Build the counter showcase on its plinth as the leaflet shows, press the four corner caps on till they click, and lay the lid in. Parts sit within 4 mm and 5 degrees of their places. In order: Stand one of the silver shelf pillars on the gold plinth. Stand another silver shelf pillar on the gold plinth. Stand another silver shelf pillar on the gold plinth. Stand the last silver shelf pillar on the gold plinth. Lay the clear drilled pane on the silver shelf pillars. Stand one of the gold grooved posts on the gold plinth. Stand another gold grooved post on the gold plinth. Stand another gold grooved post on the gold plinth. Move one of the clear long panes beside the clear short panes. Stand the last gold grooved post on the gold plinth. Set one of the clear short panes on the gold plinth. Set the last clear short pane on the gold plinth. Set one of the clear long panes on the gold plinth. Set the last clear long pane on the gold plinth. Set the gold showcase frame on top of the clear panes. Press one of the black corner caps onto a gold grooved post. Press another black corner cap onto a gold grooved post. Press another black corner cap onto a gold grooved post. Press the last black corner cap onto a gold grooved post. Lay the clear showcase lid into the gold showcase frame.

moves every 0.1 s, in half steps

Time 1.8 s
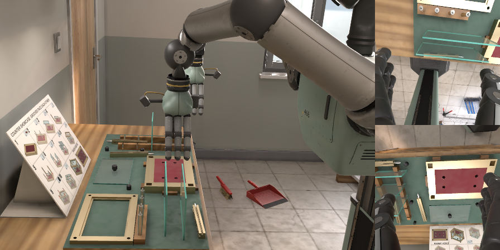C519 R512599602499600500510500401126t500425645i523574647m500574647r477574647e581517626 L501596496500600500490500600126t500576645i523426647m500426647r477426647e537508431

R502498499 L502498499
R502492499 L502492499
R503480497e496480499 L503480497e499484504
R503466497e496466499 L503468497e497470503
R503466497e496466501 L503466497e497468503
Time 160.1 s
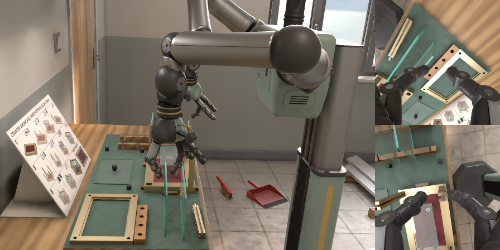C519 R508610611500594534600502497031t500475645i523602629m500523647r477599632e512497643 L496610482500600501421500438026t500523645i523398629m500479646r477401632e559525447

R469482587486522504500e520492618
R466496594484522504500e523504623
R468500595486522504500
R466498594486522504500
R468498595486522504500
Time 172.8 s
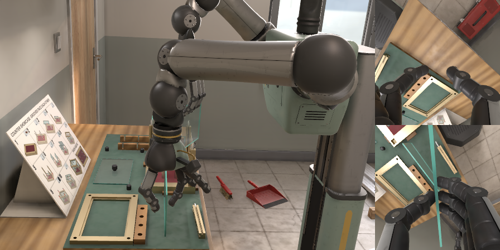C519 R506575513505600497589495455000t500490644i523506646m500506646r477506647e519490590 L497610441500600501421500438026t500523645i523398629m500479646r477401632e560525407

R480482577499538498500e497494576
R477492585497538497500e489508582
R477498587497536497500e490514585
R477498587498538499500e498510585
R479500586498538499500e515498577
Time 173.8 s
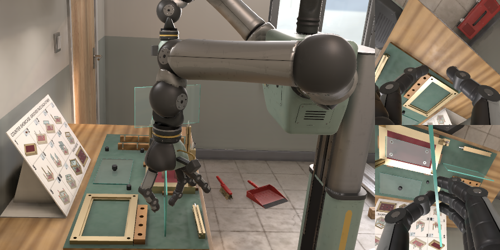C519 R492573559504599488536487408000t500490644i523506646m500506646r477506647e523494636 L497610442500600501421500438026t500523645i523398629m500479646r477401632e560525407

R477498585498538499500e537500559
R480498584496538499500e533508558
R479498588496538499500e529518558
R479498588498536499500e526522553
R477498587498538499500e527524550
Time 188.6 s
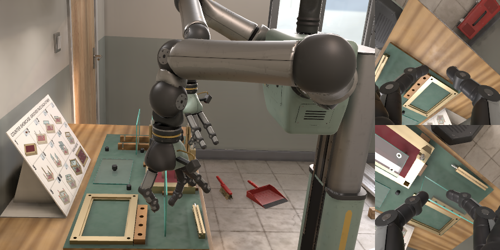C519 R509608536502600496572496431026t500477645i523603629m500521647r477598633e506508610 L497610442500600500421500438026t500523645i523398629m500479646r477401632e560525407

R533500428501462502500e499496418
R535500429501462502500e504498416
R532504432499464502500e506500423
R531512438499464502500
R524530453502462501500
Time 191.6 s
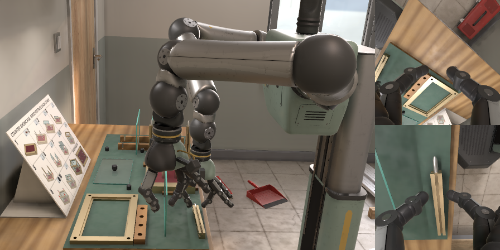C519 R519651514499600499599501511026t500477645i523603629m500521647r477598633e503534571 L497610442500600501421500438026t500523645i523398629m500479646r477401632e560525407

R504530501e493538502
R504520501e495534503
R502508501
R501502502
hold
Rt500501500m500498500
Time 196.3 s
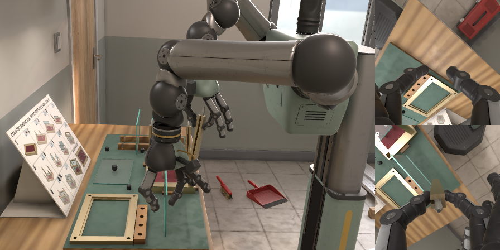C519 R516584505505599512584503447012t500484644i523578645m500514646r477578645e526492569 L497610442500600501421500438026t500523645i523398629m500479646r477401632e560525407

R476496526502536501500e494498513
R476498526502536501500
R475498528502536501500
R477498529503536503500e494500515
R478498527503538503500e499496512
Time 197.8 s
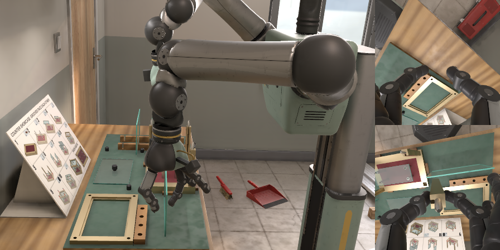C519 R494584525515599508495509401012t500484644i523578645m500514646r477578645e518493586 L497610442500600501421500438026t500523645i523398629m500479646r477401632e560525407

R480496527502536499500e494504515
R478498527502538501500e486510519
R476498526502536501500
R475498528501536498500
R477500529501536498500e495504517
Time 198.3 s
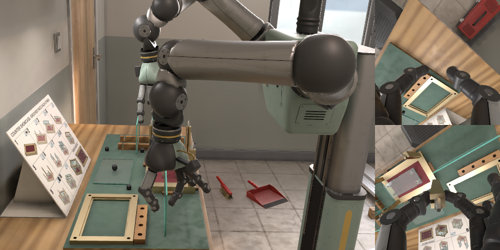C519 R487584532519598503461511409012t500484644i523578645m500514646r477578645e514495593 L497610442500600501421500438026t500523645i523398629m500479646r477401632e560525407

R477498529502536499500e500498513
R478496527502538499500e496504515
R478498527502538499500
R478498527502536501500
R478498527502536501500
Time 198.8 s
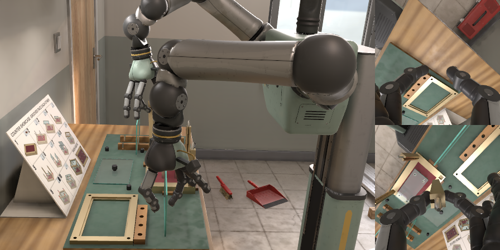C519 R480584538520598499432513428012t500484644i523578645m500514646r477578645e513497599 L497610442500600501421500438026t500523645i523398629m500479646r477401632e560525407

R478500527501536498500
R480506525501536498500
R483518522502536499500
R489536518502536499500
R492558512500536500500
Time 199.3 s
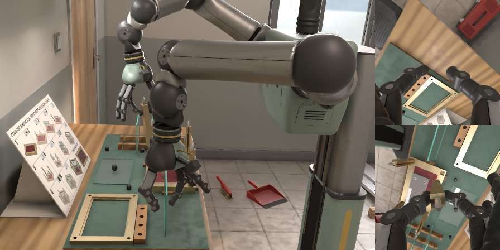C519 R475590543520598493412515456012t500484644i523578645m500514646r477578645e509503606 L497610442500600501421500438026t500523645i523398629m500479646r477401632e560525407

R498574508500536500500
R503582505501536498500
R503580503501534498500
R503572503500530500500
R504558501500524500500
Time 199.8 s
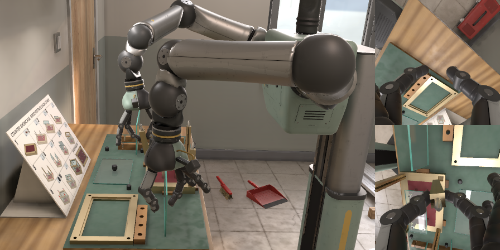C519 R474611544519597487402517486012t500484644i523578645m500514646r477578645e502519613 L497610442500600501421500438026t500523645i523398629m500479646r477401632e560525407

R503546503500518500500
R503534503498514499500
R503520503498508499500e498512501
R503512503500504500500
R501502502
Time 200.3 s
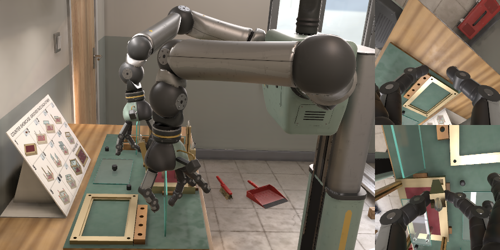C519 R475619544518597485402518495012t500484644i523578645m500514646r477578645e500525615 L497610442500600500421500438026t500523645i523398629m500479646r477401632e560525407

hold
hold
hold
R503502503503500503500
R503506503506500508500
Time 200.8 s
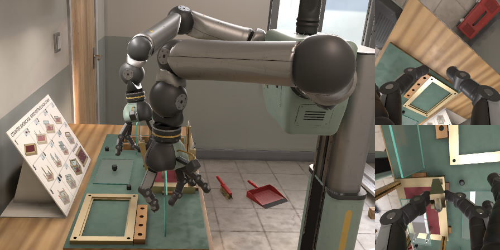C519 R474620544517598487401516495012t500484644i523578645m500514646r477578645e500525615 L497610442500600500421500438026t500523645i523398629m500479646r477401632e560525407

R504508501508500509500
R504508501508498509500
R503508503
R503506503
R500504500
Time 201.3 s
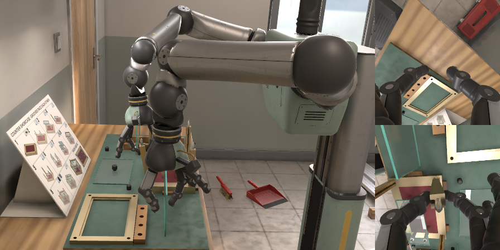C519 R475622544512599491401512495012t500484644i523578645m500514646r477578645e500525613 L497610442500600501421500438026t500523645i523398629m500479646r477401632e560525407

R495500496
R497498497499500502500
R505498504494500505500
R510498509491500508500
R511496514491500508500
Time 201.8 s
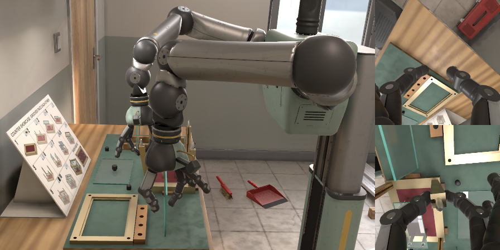C519 R475622544508599487400508495012t500484644i523578645m500514646r477578645e500526616 L497610441500600501421500438026t500523645i523398629m500479646r477401632e560525407

R511496514490500507500
R511498512490500507500
R511500512491500508500
R512500510491500508500
R511500512491500508500
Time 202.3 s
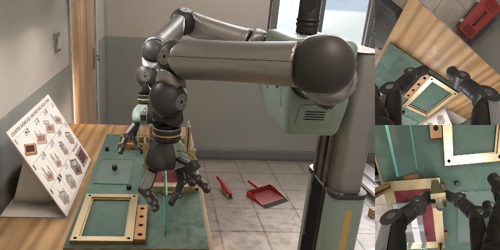C519 R477622547501598479400500495012t500484644i523578645m500514646r477578645e502527627 L497610441500600501421500438026t500523645i523398629m500479646r477401632e560525407

R511500512492500506500
R511500512492500506500
R510500509492500506500
R510502509494500505500
R508504509
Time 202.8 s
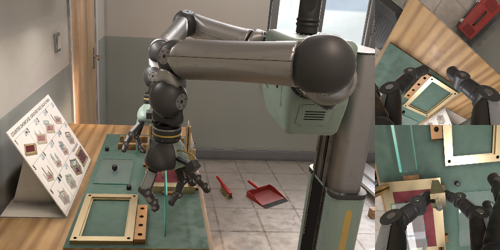C519 R479623549496596473400495495012t500484644i523578645m500514646r477578645e505529635 L497610442500600501421500438026t500523645i523398629m500479646r477401632e560525407

R506506508
R505508506
R505508504e498498493
R503506503e498498493
R503506503
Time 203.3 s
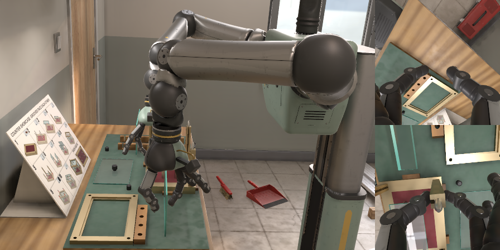C519 R479626549496596473400495495012t500484644i523578645m500514646r477578645e505530635 L497610442500600501421500438026t500523645i523398629m500479646r477401632e560525407

R503508503
R501508502
R501506502
hold
R504502501
hold
Rm500472485
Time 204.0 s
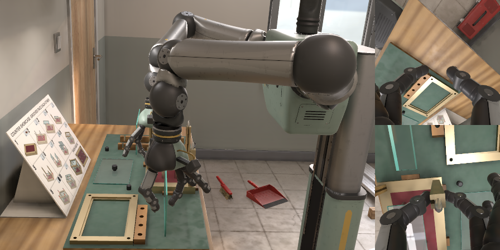C519 R479627549496596473400494495012t500484644i523578645m500514646r477578645e504531635 L497610442500600501421500438026t500523645i523398629m500479646r477401632e560525407

R501498502
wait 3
Rt500517492m500473486
Rt500508497m500486495
Rt500499500m500499500
Rm500501500
hold
Rt500500499m500500499
Rt500499500m500501500
Rt500495500i500503499m500505500r500503499
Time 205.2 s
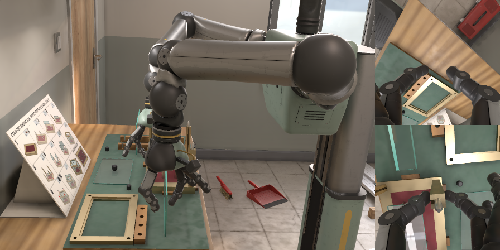C519 R479627549496596473400495495017t500482644i523578645m500516647r477578645e504531635 L497610442500600501421500438026t500523645i523398629m500479646r477401632e560525407

Rt500491500i500514493m500509500r500512494
Rt500492500i500517491m500507500r500514492
Rt500496500i500515490m500504500r500514492
Ri500510492r500513491
Ri500507494r500510492
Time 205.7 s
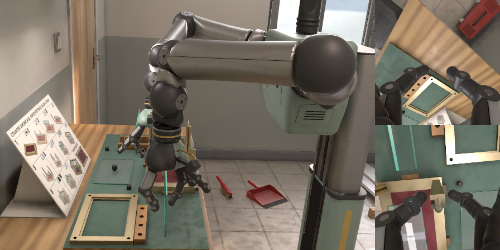C519 R479627549496596473400495495031t500475645i523595636m500524647r477596635e504531635 L497610442500600500421500438026t500523645i523398629m500479646r477401632e560525407

Ri500509492r500506495
Rr500504496
Ri500504496
hold
Rr500503498
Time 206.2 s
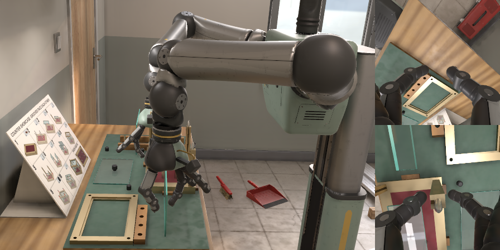C519 R479627549496596473400495495031t500475645i523598633m500524647r477599632e504531635 L497610442500600501421500438026t500523645i523398629m500479646r477401632e560525407

R501486502i500502498
R501464502i500502498r500503497
R504448501
R503442503
R501448502
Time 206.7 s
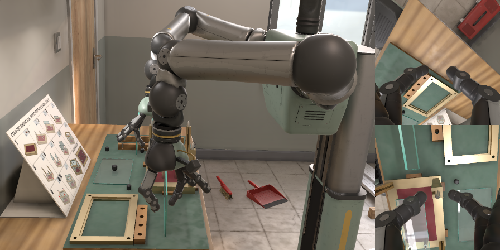C519 R479616549496596473400494495031t500475645i523596635m500524647r477603629e506526636 L497610442500600501421500438026t500523645i523398629m500479646r477401632e560525407

R501460502
R502476501e501500504
R501490502
hold
hold
Ri500509492
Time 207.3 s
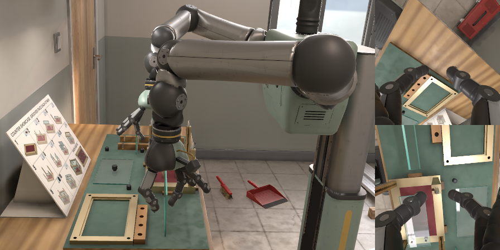C519 R479612549496596473400495495031t500475645i523596635m500524647r477603629e507525637 L497610442500600500421500438026t500523645i523398629m500479646r477401632e560525407

Rt500497502i500507494m500503501r500498502
Rt500484505i500499501m500516504r500491507
Rt500469504i500486509m500529503r500481513
Rt500457500i500478514m500542500r500476515
Rt500462496i500482510m500533497r500479511
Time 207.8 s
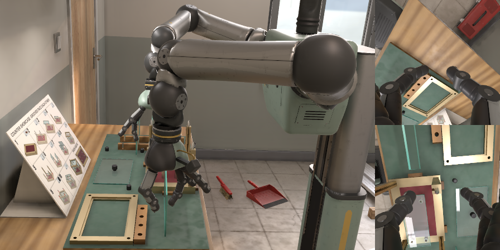C519 R479612549496596473400495495083t500450650i523588640m500550651r477587640e507525637 L497610442500600500421500438026t500523645i523398629m500479646r477401632e560525407

Rt500474495i500486506m500522496
Rt500486496m500511497
Rr500498501
Rt500498499m500501499r500498500
R503488511502500501500t500503500i500496501m500496500r500495501
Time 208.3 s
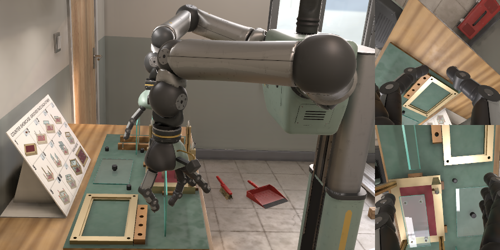C519 R479612549496596473400495495126t500425645i523574646m500573647r477574646e507525637 L497610442500600501421500438026t500523645i523398629m500479646r477401632e560525407

R502470528504500499500t500507500i500492500m500492500r500492500
R505468554506500500500t500510500i500490500m500491500r500490500
R511484584506500500500t500510500i500489500m500490500r500489500
R514496604507500498500t500509500i500490500m500490500r500490500e540496564
R514500610507500498500t500507500i500489500m500489500r500489500e544498565
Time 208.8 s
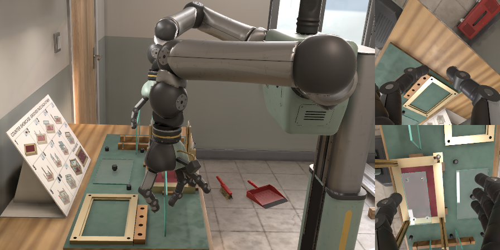C519 R481607567497598479400495495105t500437646i523560647m500559647r477559647e514522648 L497610442500600501421500438026t500523645i523398629m500479646r477401632e560525407

R512498608507500498500t500506500i500489500m500489500r500489500e546502563
R513498606509500498500t500506499i500489500m500489500r500489500e547504560
R512498608509500498500t500507499i500489500m500489500r500489500e548510556
R513498606507500498500t500508499i500488500m500489500r500488500e549510552
R512500608509500498500t500509500i500488500m500489500r500488500e552498544
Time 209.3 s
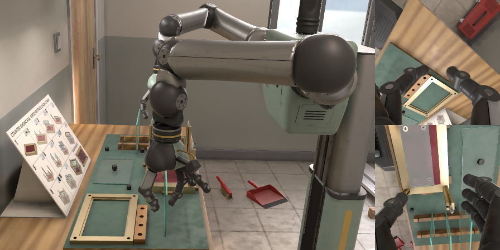C519 R483607596498599485400497495080t500446645i523544647m500543647r477543647e528524666 L497610442500600501421500438026t500523645i523398629m500479646r477401632e560525407

R511500605508500500500t500510500i500488500m500489500r500488500e553494538
R513498606509500498500t500510500i500488500m500488500r500488500e550506537
R513498606509500498500t500510500i500488500m500488500r500488500e548516537
R513500606509500498500t500510500i500488500m500488500r500488500e546520534
R511498605507500498500t500510500i500488500m500488500r500488500e542516527
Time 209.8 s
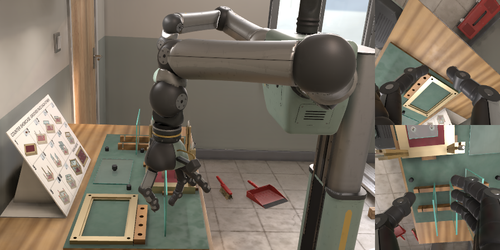C519 R486607626499600492400498494050t500459645i523526647m500527647r477526647e543527677 L497610442500600500421500438026t500523645i523398629m500479646r477401632e560525407

R510504601509500498500t500511500i500494500m500494500r500494500e539506522
R510514588508500500500t500512500i500494500m500494500r500494500e532500513
R510528567508500500500t500512500i500496500m500495500e517504507
R506540537509500498500t500513500e499514504
R504544516t500504499m500498499e490512499
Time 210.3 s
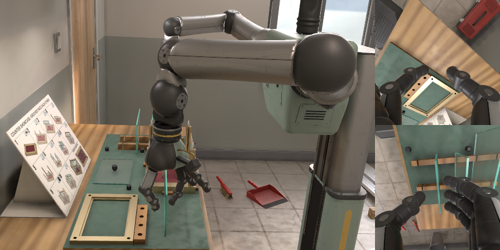C519 R488613647500600498400500494025t500474645i523517647m500517647r477517647e551530682 L497609442500600500421500438026t500523645i523398629m500479646r477401632e560525407

R503536505t500506498i500496499m500496499r500496499
R502518501502502501500t500502500i500499500m500500499r500499500
R502506499t500504500
Rt500504500i500501500m500501500r500501500
Rt500502499i500499499m500499500r500499499
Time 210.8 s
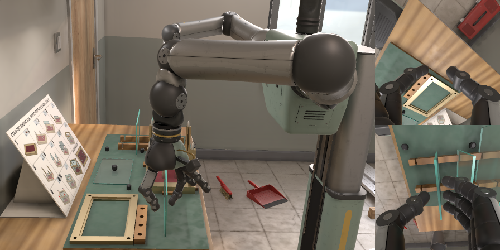C519 R488619648500600500400500495018t500480645i523515647m500516646r477515647e550531681 L497610442500600500421500438026t500523645i523398629m500479646r477401632e560525407

Rt500507497i500496498m500496499r500496498
Rt500502500i500501500m500501500r500501500
Rt500503500i500499500m500499500r500499500
R502498499t500505499i500498500m500498500r500498500
Rt500507498i500496499m500496499r500497499
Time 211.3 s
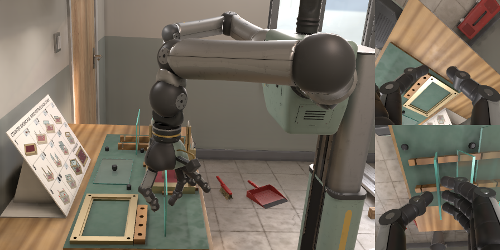C519 R488619647500600500400500495010t500485643i523513646m500513646r477513646e550531681 L497610442500600500421500438026t500523645i523398629m500479646r477401632e560525407

Rt500498502i500502501m500502501r500503501
Rt500496502r500504501
Ri500504501
R502502499
R502520499m500501500
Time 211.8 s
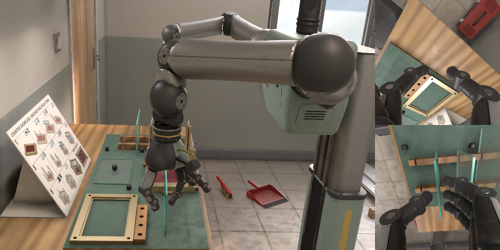C519 R488619647500600500400500495015t500483645i523516647m500516647r477516646e550531681 L497610442500600500421500438026t500523645i523398629m500479646r477401632e560525407

R502536501
R502546501500498500500
R502546501
R502538501
R502524499
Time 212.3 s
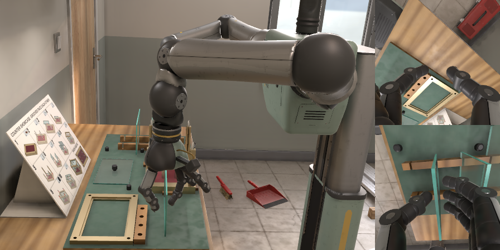C519 R488631647501600500400501494015t500483645i523516647m500516647r477516646e548534681 L497610442500600500421500438026t500523645i523398629m500479646r477401632e560525407

R504512499
hold
hold
Rt500502500i500498500m500498500r500498500
Rt500505500i500495500m500495500r500495500
Rm500495500
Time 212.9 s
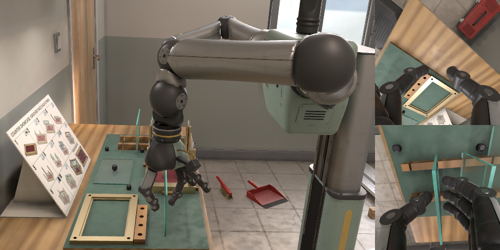C519 R488632647500600500400500494013t500484645i523514647m500515647r477514647e548535681 L497610442500600500421500438026t500523645i523398629m500479646r477401632e560525407

Rt500505500i500495500m500495500r500495500
Rt500505500i500495500m500494500r500495500
Rt500505500i500495500m500495500r500495500
Rt500505500i500495500m500494500r500495500
Rt500501499i500499499m500499499r500499499
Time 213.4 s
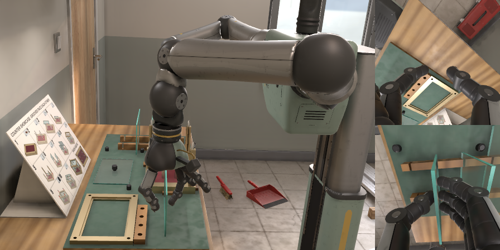C519 R488632647500600500400500494001t500489646i523508647m500508648r477508647e548535681 L497610442500600500421500438026t500523645i523398629m500479646r477401632e560525407

Rt500510495i500495497m500495497r500496497
Rt500518490i500491496m500491495r500492496
Rt500522487i500489495m500488494r500489495
Rt500521488
Ri500489495r500489495
Rm500488495
hold
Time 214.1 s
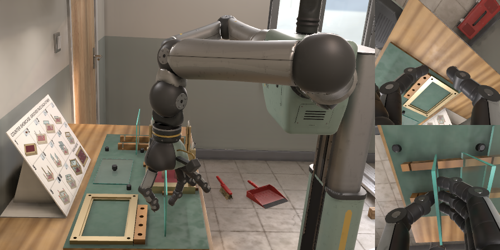C519 R488632647500600500400500494000t500491644i523507646m500507646r477508646e548535681 L497610442500600500421500438026t500523645i523398629m500479646r477401632e560525407

R502492501
R500466500
R501438498
R502412499502496501500
R503398497501490502500e511464497
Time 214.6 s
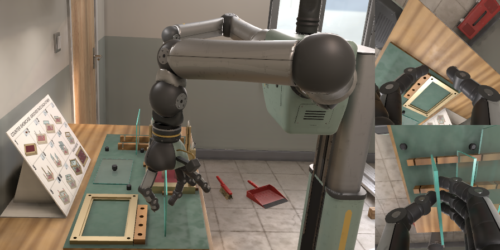C519 R488617647499600500400499492000t500491644i523507646m500507646r477508646e550532682 L497610442500600500421500438026t500523645i523398629m500479646r477401632e560525407

R504394493499486504500e515442492
R504398485499480504500e513428485
R501414461499474504500e500436479
R498430437499468504500e486446475
R496450422498464506500e479456473
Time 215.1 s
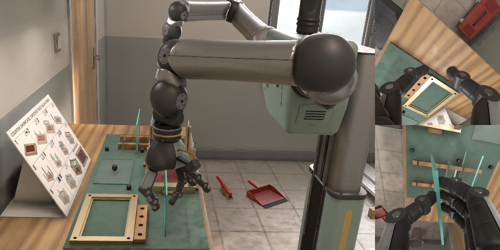C519 R487594637495600498405494468000t500492644i523507646m500507646r477508646e553517678 L497609442500600500421500438026t500523645i523398629m500479646r477401632e560525407

R495464415496464505500e475462472
R495468411496462505500e471464471
R495468411496462507500e472464469
R496468413494464507500e474466467
R498470414494464505500e475466466
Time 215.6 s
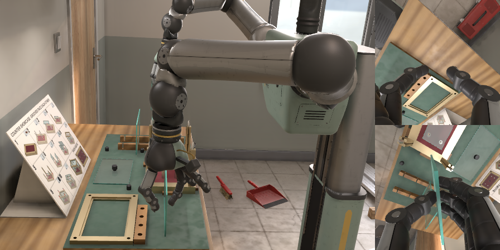C519 R486586612491599492423488438000t500492644i523507646m500507646r477508646e546507670 L497610442500600500421500438026t500523645i523398629m500479646r477401632e560525407

R502474415494464505500e475470466
R507478412494464505500e474476467
R516486415494464505500e477482472
R525492415493462504500e479484473
R529494415491462504500e477486472
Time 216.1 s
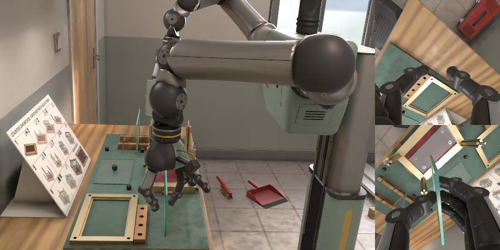C519 R489582588491598484450482415000t500492644i523507646m500507646r477508646e540500661 L497610442500600500421500438026t500523645i523398629m500479646r477401632e560525407

R530496417493464504500e475488470
R533498416493464502500e472488467
R532500418491464502500e473490465
R530500417491464502500
R529500423493464502500
